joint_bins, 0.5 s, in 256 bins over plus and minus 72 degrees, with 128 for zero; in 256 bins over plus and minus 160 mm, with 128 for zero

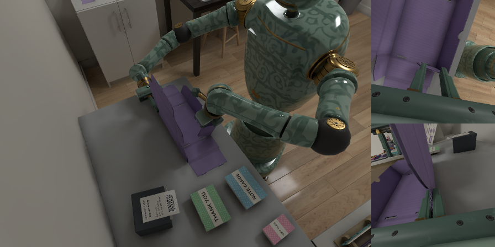R joints 79 31 -79 53 -47 79 -120, 625 -95 42, -2 97 -24, 100 1 -1, 3. L joints 116 38 -101 104 -95 82 -46, 502 103 102, -1 -30 -95, -99 -9 4, 28. Torso joints 240. Base. Camera 781 512 799, -24 -52 -82, -89 46 -3

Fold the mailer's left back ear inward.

128 128 128 127 128 128 127 0 119 143 134 108 149 128 132 28 129 128 128 128
